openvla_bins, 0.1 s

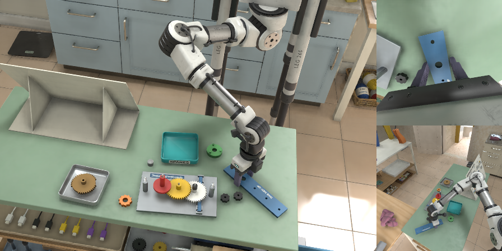R 181 170 1432, -6 69 72, 74 -45 50, 52. Base. Camera 2008, 6 -69 -72

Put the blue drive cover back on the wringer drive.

128 128 128 128 128 128 41 128 128 128
